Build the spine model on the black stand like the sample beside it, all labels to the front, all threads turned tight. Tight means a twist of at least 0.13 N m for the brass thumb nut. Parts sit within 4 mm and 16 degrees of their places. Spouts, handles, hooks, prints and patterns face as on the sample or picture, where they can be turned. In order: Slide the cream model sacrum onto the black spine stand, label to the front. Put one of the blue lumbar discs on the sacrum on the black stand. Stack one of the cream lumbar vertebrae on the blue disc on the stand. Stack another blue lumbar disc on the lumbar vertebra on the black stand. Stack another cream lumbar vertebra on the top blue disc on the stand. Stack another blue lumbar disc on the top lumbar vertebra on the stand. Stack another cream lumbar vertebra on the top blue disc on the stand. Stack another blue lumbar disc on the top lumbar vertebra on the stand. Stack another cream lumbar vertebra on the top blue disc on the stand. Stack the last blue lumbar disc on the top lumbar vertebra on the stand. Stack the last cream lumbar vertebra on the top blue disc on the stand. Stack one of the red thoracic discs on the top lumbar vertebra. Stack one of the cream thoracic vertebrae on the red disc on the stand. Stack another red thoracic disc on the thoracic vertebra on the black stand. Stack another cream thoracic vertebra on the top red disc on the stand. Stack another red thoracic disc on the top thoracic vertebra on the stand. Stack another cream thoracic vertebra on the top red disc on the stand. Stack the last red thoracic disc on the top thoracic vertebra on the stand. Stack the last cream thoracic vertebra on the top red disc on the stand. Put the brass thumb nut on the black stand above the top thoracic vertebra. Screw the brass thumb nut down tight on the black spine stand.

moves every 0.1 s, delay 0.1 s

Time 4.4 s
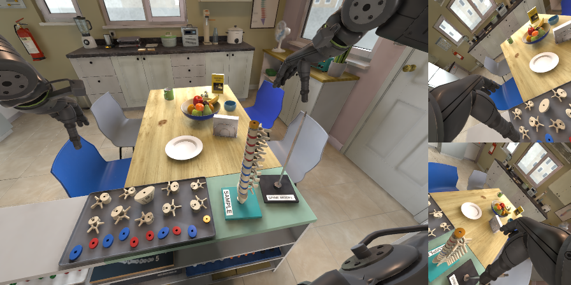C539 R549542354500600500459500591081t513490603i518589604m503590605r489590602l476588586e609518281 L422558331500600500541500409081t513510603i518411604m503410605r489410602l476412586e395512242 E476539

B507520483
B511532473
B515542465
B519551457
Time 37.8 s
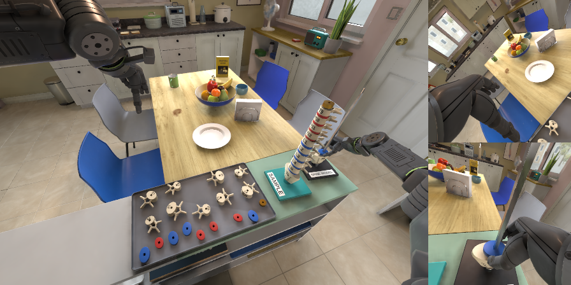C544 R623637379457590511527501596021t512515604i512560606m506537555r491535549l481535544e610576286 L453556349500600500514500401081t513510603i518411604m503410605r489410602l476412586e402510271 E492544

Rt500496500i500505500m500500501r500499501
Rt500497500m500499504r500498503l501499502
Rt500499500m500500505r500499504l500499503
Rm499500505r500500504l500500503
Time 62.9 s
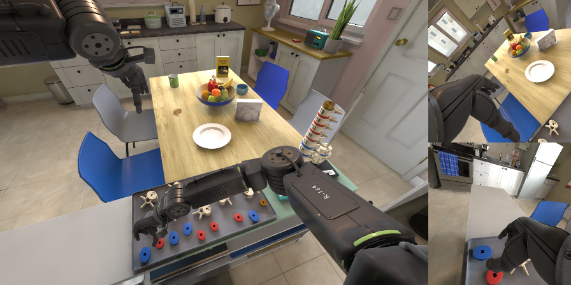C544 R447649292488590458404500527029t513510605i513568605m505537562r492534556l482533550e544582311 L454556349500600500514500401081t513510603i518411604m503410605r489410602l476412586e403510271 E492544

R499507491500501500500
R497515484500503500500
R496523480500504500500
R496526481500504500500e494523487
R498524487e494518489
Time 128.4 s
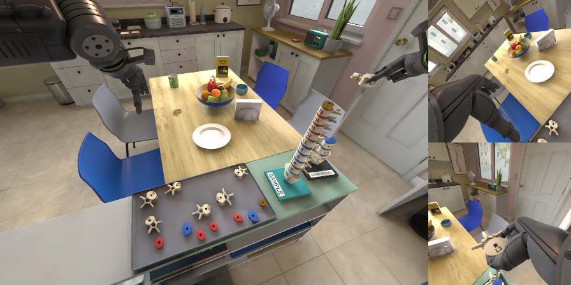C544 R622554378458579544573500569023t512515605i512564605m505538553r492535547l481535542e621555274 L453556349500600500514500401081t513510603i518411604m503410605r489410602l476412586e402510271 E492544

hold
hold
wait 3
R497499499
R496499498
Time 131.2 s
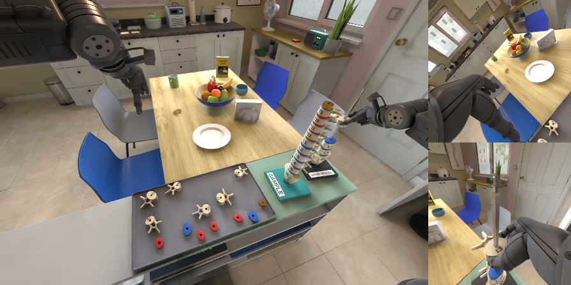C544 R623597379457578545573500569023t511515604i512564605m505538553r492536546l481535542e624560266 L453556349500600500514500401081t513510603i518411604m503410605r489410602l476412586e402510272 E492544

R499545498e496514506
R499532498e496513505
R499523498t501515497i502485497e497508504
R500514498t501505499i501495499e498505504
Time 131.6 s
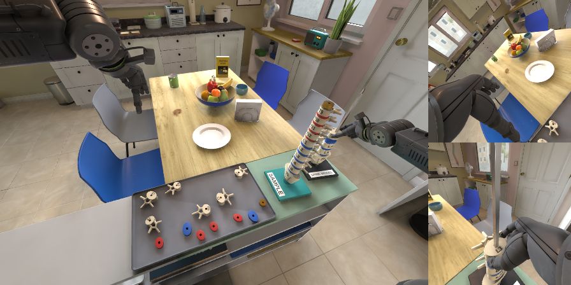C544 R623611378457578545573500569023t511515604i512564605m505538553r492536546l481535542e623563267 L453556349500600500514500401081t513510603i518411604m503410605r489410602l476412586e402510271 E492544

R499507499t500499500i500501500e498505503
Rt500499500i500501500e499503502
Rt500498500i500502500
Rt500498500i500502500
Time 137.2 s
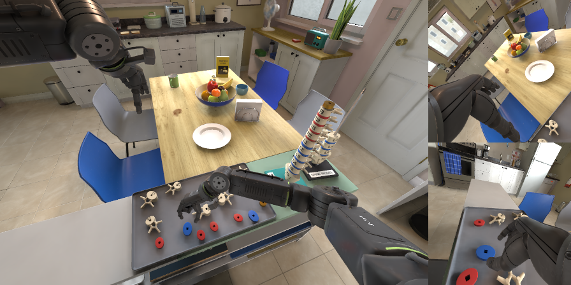C544 R478652310490590457403500523025t513513604i513565605m505536563r492533556l482532550e574601297 L453556349500600500514500401081t513510603i518411604m503410605r489410602l476412586e403510271 E492544

R498525487
R499519493
R500512497
R500506499t500503500i500498500
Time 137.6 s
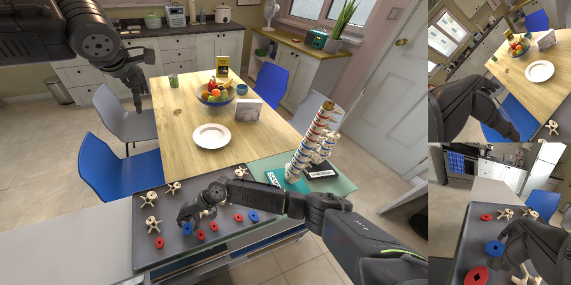C544 R477659306491590457402500521025t513513604i513565605m505536563r492533556l482532550e572605294 L453556349500600500514500401081t513510603i518411604m503410605r489410602l476412586e403510271 E492544

Rt500505500i500495500
R500502499t500505500
Rt500504500i500495500
Rt500504500i500495500
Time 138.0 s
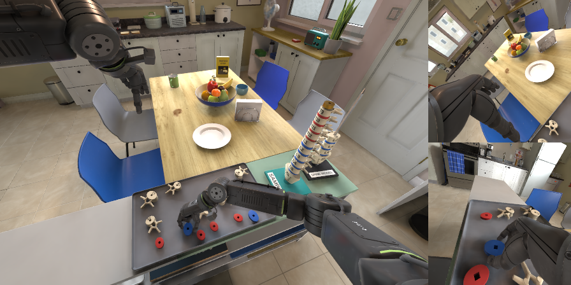C544 R477660306491590457402500521020t513517604i513561605m505536563r492533556l482532550e571605294 L453556349500600500514500401081t513510603i518411604m503410605r489410602l476412586e403510271 E492544

Rt500501500i500499500
Rt500506499i500495499m500500499r500500499
Rt500509498i501492498m500500497r500500497l501500498
hold
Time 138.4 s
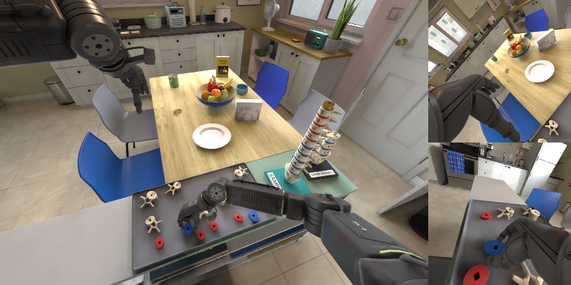C544 R477660306491590457402500521018t513517604i513560605m505536562r492533555l482532550e571605294 L453556349500600500514500401081t513510603i518411604m503410605r489410602l476412586e403510272 E492544

Rt500510498i501491498m500500497
R501500499m500500497r500500498l501500498
R501498499r500500498
R501490499m500500497r500500498l500500498
R502478500500501500500t499508499i500493499r500500498l500500498
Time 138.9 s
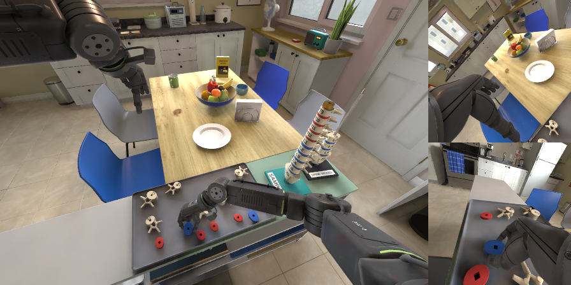C544 R477660306491590457402500521017t513518604i513559605m505537557r492533551l483533547e571605294 L453556349500600500514500401081t513510603i518411604m503410605r489410602l476412586e403510272 E492544

R506461505500503499500t499505499i500496499m500500498
R512448511501506498500m500501499r499501499l500501499
R521437518501509496500t500505499i501495499l500501500
R528430524501512494500t501506499i501494499m500500501r499502500e530463515
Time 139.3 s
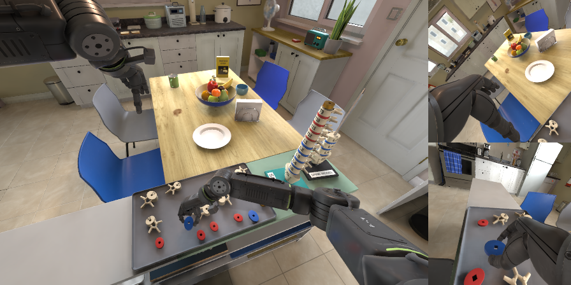C544 R479649308490590458403501525018t512518604i512560605m505537555r492534550l482533545e575602296 L453556349500600500514500401081t513510603i518411604m503410605r489410602l476412586e403510271 E492544

R535427528501515492500t501507499i501493499l500501500e531459515
R539428530501517491500t501508499i501492499m500500499r500501499e531456513
R542429531501518491500t501509499i501491499l500501499
R544430532500519491500i501491498r500501498
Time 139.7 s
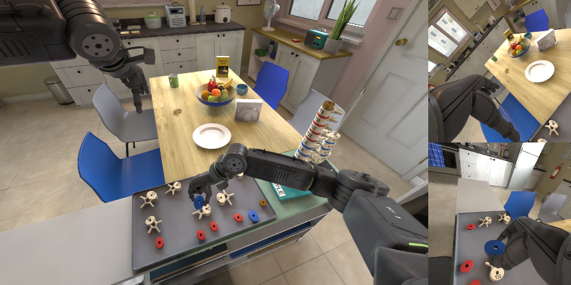C544 R490626317491592461409508540017t513518604i513559605m505537555r491535549l482534545e584590300 L453556349500600500514500401081t513510603i518411604m503410605r489410602l476412586e403510271 E492544

R546431532500520493500m500501498l500501498
R549433532499520495500r500501498
R551434532499521498500e534454492
R553435531500521499500e534455488
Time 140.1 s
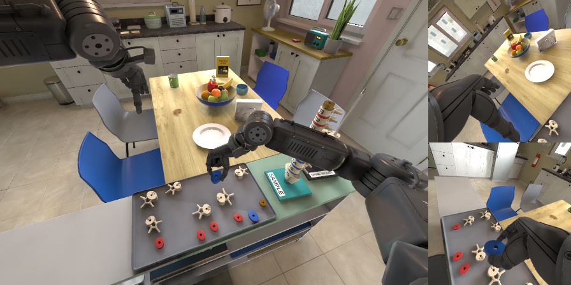C544 R504605328489592463421514559018t513518605i513559605m505538553r491536547l482535543e594577301 L453556349500600500514500401081t513510603i518411604m503410605r489410602l476412586e403510271 E492544

R555436531500521501500e534452484
R557438530500522501500e532459480
R559440530501522502500e529461478
R560442529501522502500e525467477
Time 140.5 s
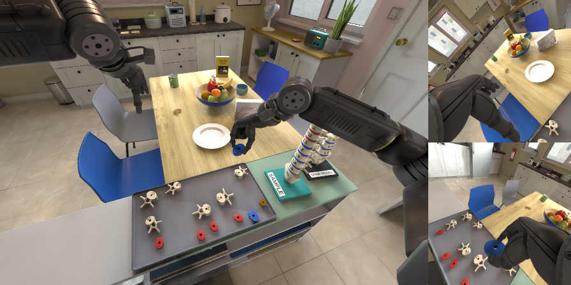C544 R521585338480592467436514576018t513518605i513559605m505538553r492536547l482535543e605562296 L453556349500600500514500401081t513510603i518411604m503410605r489410602l476412586e403510271 E492544

R562443528502522503500e523472477
R564445527502523503500e519473476
R566448527502523504500e517477477
R568451526503523503500e514477479
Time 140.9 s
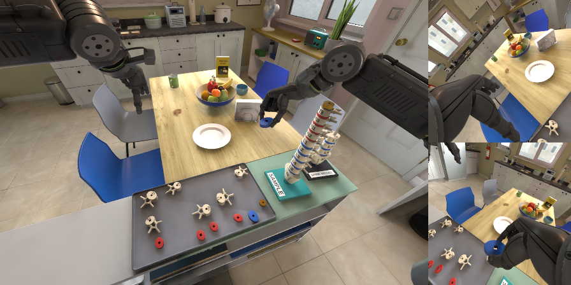C544 R540568348470592474457511589018t513518605i513559605m505538553r492536547l482535543e613553288 L453556349500600500514500401081t513510603i518411604m503410605r489410602l476412586e403510271 E492544

R570454526503522503500e511481482
R572457525504522503500e509483484
R575462524504522503500e507485487
R577468524504521502500e505489490
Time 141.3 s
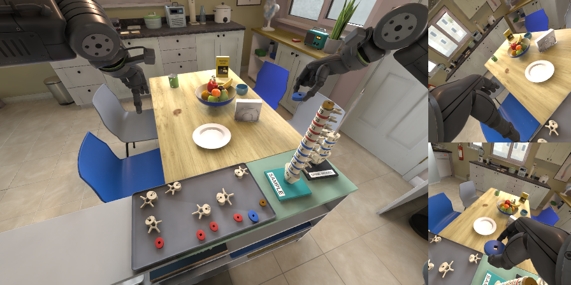C544 R562554357461591485479507598018t513518605i513559605m505538553r492536547l482535543e617546282 L453556349500600500514500401081t513510603i518411604m503410605r489410602l476412586e403510271 E492544

R580475524503520502500e502492495
R581483525503519501500e500493498
R581493525503516501500t499510498e498495502
R581503525503514500500e496498507
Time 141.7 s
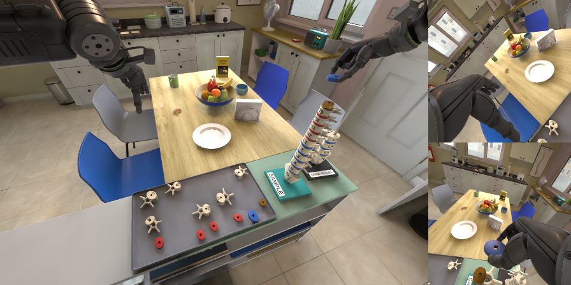C544 R587546365456590497500503600018t513518605i513559605m505538553r492536547l482535543e618543279 L453556349500600500514500401081t513510603i518411604m503410605r489410602l476412586e403510272 E492544

R576513525503511500500e493499513
R570522524
R558527521501504499500
R545527518t502509498
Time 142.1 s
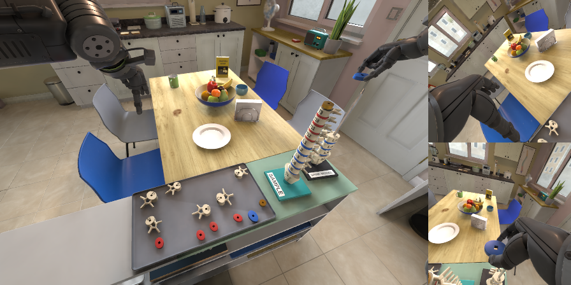C544 R612550374455589504511501599018t511518604i513559605m505538553r492536547l482535543e617543281 L453556349500600500514500401081t513510603i518411604m503410605r489410602l476412586e402510272 E492544

R532524514
R522520510
R512513505
R505507502
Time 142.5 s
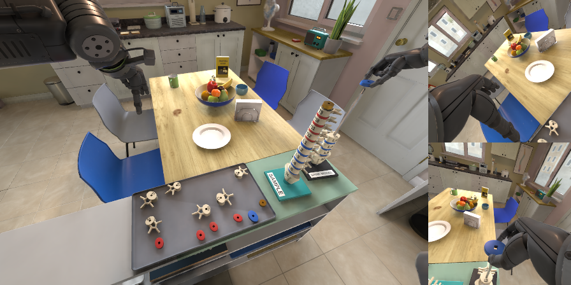C544 R623557378455589505512501599018t513518604i513559605m505538553r492536547l482535543e612542288 L453556349500600500514500401081t513510603i518411604m503410605r489410602l476412586e402510271 E492544

hold
Rt500506499i501494499
Rt500504499i501496499m500499502r500499502l501499501
Rm500499503l501499502
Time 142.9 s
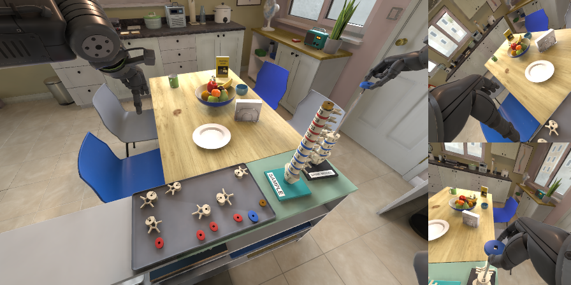C544 R624558379456590505512501599018t513518604i513559605m505538553r492536547l482535543e610542290 L453556349500600500514500401081t513510603i518411604m503410605r489410602l476412586e402510271 E492544

Rr500499503
Rm500500502l500499502
R498498498
R497498498
hold
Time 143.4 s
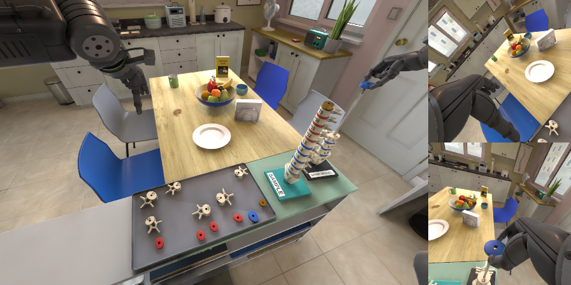C544 R624558379456590505512501599018t513517604i513559605m505537556r492535550l482534546e611542290 L453556349500600500514500401081t513510603i518411604m503410605r489410602l476412586e402510271 E492544

hold
hold
R498501498500499500500
R498503498500498500500
R498505498
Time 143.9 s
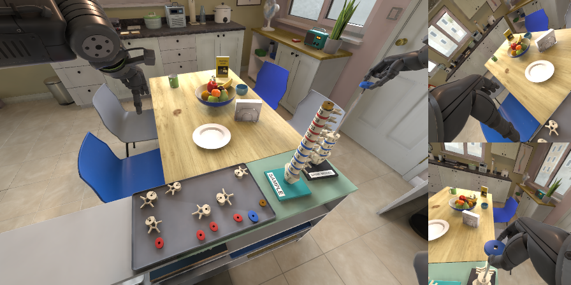C544 R623558379456590505512501599018t513517604i513559605m505537556r492535550l482534546e611542289 L453556349500600500514500401081t513510603i518411604m503410605r489410602l476412586e402510271 E492544

R498507498500498500500
R498509498
R498511497
R498514497
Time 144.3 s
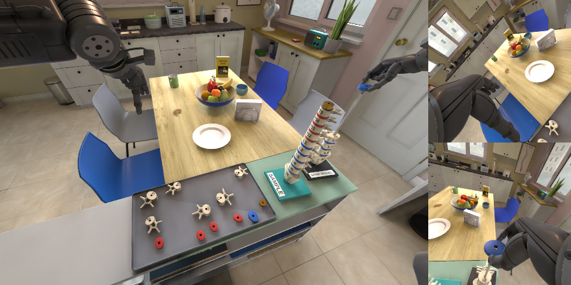C544 R623561379456590504510501599018t513517604i513559605m505537556r492535550l482534546e611544289 L453556349500600500514500401081t513510603i518411604m503410605r489410602l476412586e402510271 E492544

R499517498
R499522498
R499529498
R499541498
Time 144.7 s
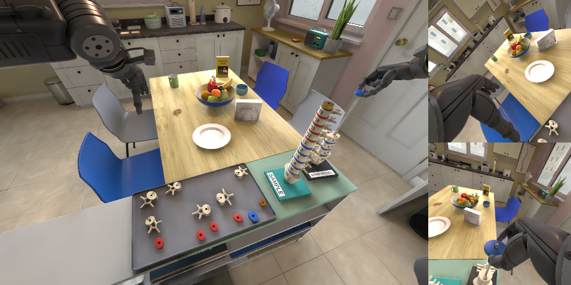C544 R623566379456590504510501600018t513518604i513560605m505537556r492535550l482534546e612547288 L453556349500600500514500401081t513510603i518411604m503410605r489410602l476412586e402510271 E492544

R499553498
R499562498
R499567498
R499565498e501520498
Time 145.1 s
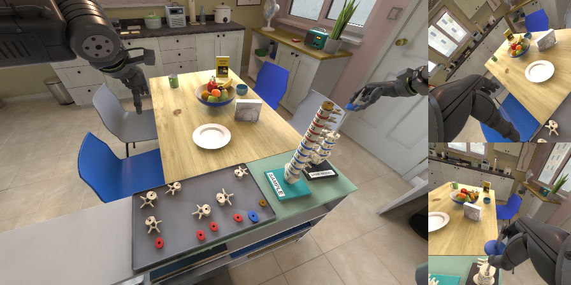C544 R623581379456590504510501600018t512518604i513560605m505537556r492535550l482534546e615553285 L453556349500600500514500401081t513510603i518411604m503410605r489410602l476412586e402510271 E492544

R499560498e498519500
R499550498t501506499
R499540498t501505500i500496500
R499529498
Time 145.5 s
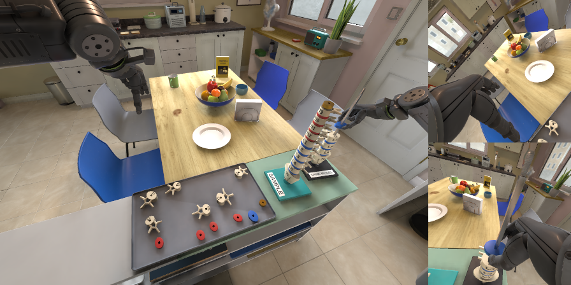C544 R623601379456590504510501600018t512518604i513560605m505537556r492535550l482534546e615559284 L453556349500600500514500401081t513510603i518411604m503410605r489410602l476412586e402510271 E492544

R499521498t501503500i500496500
R499512498t500501500i500498500
R499506498t500499499i501500499
R499502499t500498499i501501499
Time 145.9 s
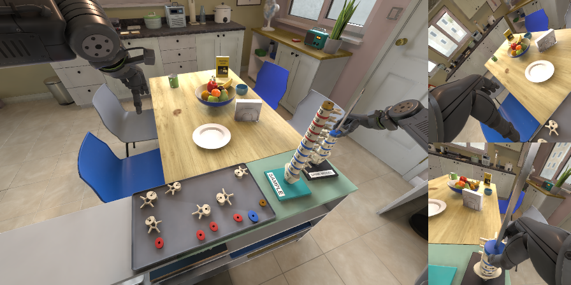C544 R623609379456590504510501600018t513518605i512561606m505537556r492535550l482534546e614563285 L453556349500600500514500401081t513510603i518411604m503410605r489410602l476412586e402510271 E492544

Rt500498500i501502500
Rt500497500i500502500
Rt500496500i500504500m500500501
Rm500499503r500500502l500500501
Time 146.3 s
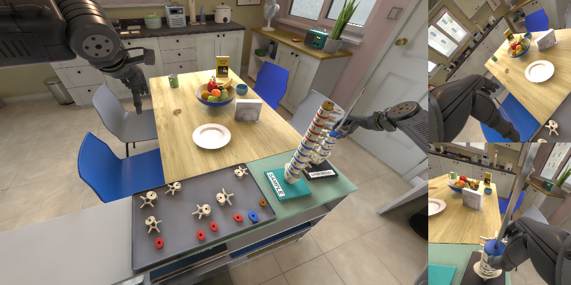C544 R623610379456590504510501600022t513515604i513563605m505537556r492535550l482534546e614563285 L453556349500600500514500401081t513510603i518411604m503410605r489410602l476412586e402510271 E492544

Rt500497500i500503500m500499504l500500502
R499496498i499503500m500500504l500500502
R501487498501501500500t500493500i499508500m500500503r500500502l500500502
R504474497501502500500
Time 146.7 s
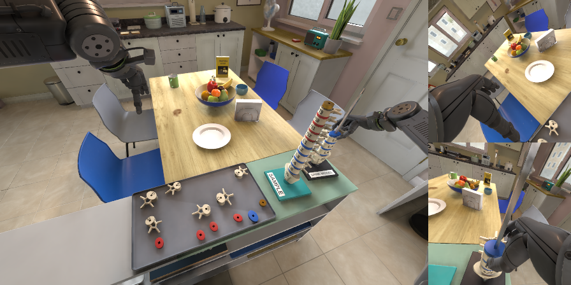C544 R623610379456590504510501600027t513512604i513566605m505536560r492535552l482534547e614563285 L453556349500600500514500401081t513510603i518411604m503410605r489410602l476412586e402510271 E492544

R507457497501503500500r500500502l500500501
R508442496501504500500l501500501
R508428496500505500500
R507418495500506500500r500499501
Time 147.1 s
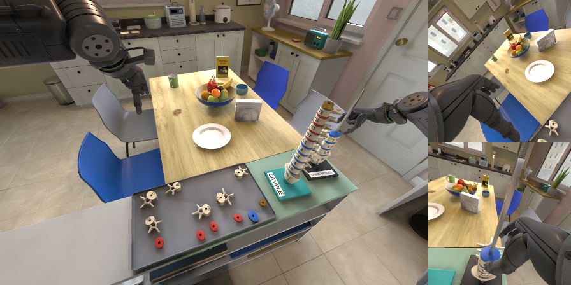C544 R625600378456590506513500599036t513506604i512573605m505536562r492535554l482533549e616559283 L453556349500600500514500401081t513510603i518411604m503410605r489410602l476412586e402510271 E492544

R503412495500507501500l500499501
R497410494500506501500e497467504
R488410494500505501500
R478412493
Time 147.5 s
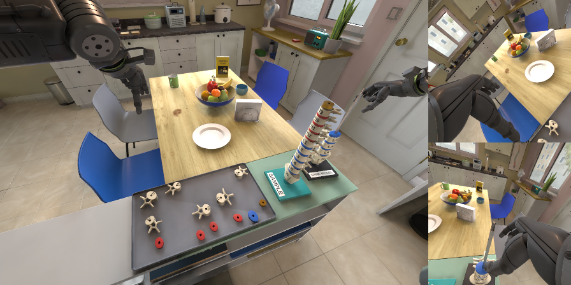C544 R627573378456589509519500598037t513505604i512573605m505536562r492534555l482533550e616551283 L453556349500600500514500401081t513510603i518411604m503410605r489410602l476412586e402510271 E492544

R464418492501501501500
R451426491e495473501
R436440490501497501500e497475496
R425455489500494501500e498478494
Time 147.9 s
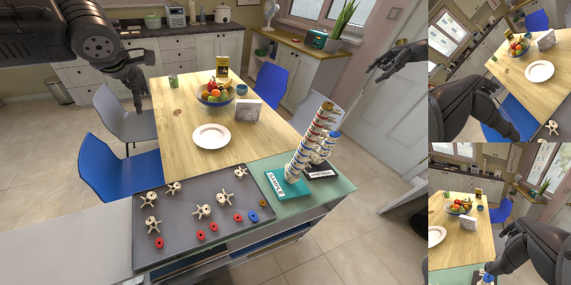C544 R618547376455589510522500598037t513505604i512573605m505536562r492534555l482532550e615542284 L453556349500600500514500401081t513510603i518411604m503410605r489410602l476412586e402510271 E492544

R417474488500491502500e500486494
R413490488500490502500
R411505488500488502500
R411516489500487502500
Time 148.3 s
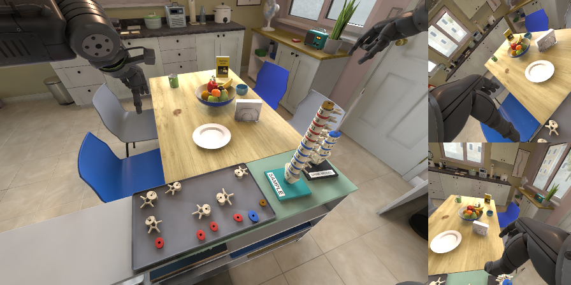C544 R594536373454589508515499599037t513505604i512573605m505536562r492534555l482532550e615536282 L453556349500600500514500401081t513510603i518411604m503410605r489410602l476412586e403510272 E492544

R411524489500486502500
R413531489499486502500e493507512
R415536488499486502500
R417540488499486502500
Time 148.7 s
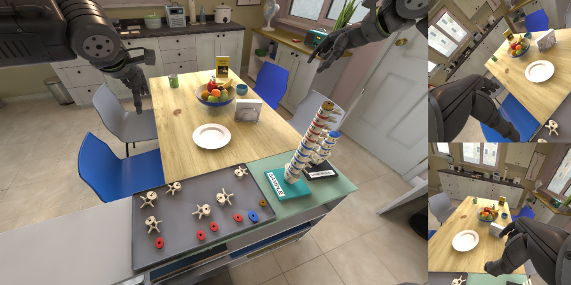C544 R566542370453588501501499600037t513505604i512573605m505536562r492534555l482532550e614538284 L453556349500600500514500401081t513510603i518411604m503410605r489410602l476412586e403510271 E492544

R418544488500486502500
R420547488500485502500
R422550488500485502500
R423552488500485502500
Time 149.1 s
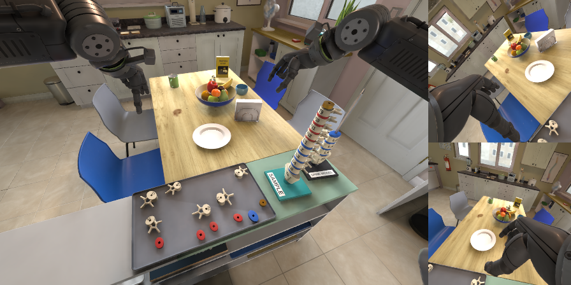C544 R541555366452588494487500599037t513505604i512573605m505536562r492534555l482532550e610540289 L453556349500600500514500401081t513510603i518411604m503410605r489410602l476412586e403510271 E492544

R425555488500485501500e472514530
R426557487500486501500e468515531
R428558487500486502500e465518531
R429559487500486502500e461521531
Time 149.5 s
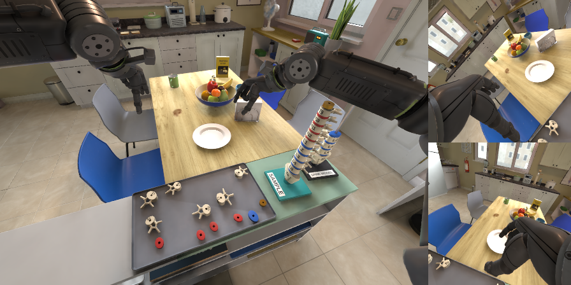C544 R518571363453587486471500596037t513505604i512573605m505536562r492534555l482532550e603544298 L453556349500600500514500401081t513510603i518411604m503410605r489410602l476412586e403510271 E492544

R430561487500486502500
R431562486500486501500
R433564485499486501500
R434564484499486501500
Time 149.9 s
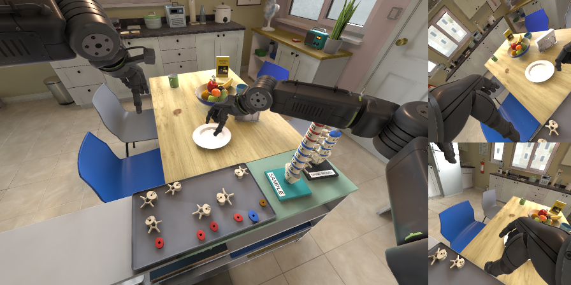C544 R496589359455587479457500590037t513505604i512573605m505536562r492534555l482532550e590550307 L453556349500600500514500401081t513510603i518411604m503410605r489410602l476412586e403510271 E492544

R435565484500486502500e445536519
R436566483500486502500
R437567482500486502500
R439568481500487501500
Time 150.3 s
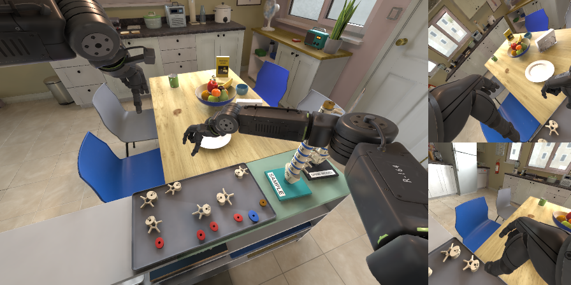C544 R476609354458586471443500582037t513505604i512573605m505536562r492534555l482532550e574561314 L454556349500600500514500401081t513510603i518411604m503410605r489410602l476412586e403510271 E492544

R440568480500488501500
R443566479500489502500
R449559478500490502500
R456551479500492502500
